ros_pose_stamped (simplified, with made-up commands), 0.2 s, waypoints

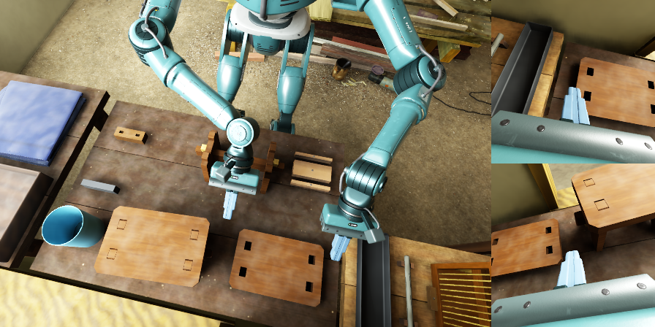R 664 19 787, 75 -1 -67, 0 -100 2, 0. L 704 291 782, 66 2 -75, 0 -100 -3, 0. Base. Camera 787 71 1397, -40 -6 -92, -20 98 3
right_pose: {position: {x: 0.6642, y: 0.0193, z: 0.7871}, orientation: {x: 0.913, y: 0.005, z: 0.408, w: 0.010}}
right_gripper: {position: 0.0000}
left_pose: {position: {x: 0.7045, y: 0.2912, z: 0.7818}, orientation: {x: -0.935, y: 0.003, z: -0.353, w: 0.014}}
left_gripper: {position: 0.0000}
base: {forward: 0.0000, left: 0.0000, turn_left: 0.000}

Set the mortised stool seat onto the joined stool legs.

right_pose: {position: {x: 0.6653, y: 0.0196, z: 0.7857}, orientation: {x: 0.913, y: 0.005, z: 0.407, w: 0.011}}
left_pose: {position: {x: 0.7055, y: 0.2917, z: 0.7801}, orientation: {x: -0.936, y: 0.003, z: -0.352, w: 0.014}}
base: {forward: 0.0263, left: 0.0088, turn_left: 0.000}
